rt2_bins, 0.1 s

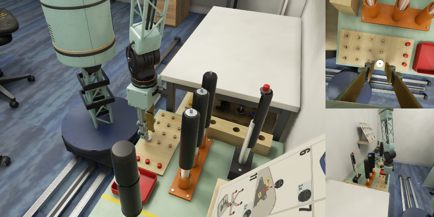R 73 -537 67, 0 1 -100, -78 -63 0, 42. Base. Camera -213 -1197 799, 36 67 -65, 88 -48 0

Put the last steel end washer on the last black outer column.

0 128 128 127 128 128 128 194 128 128 128
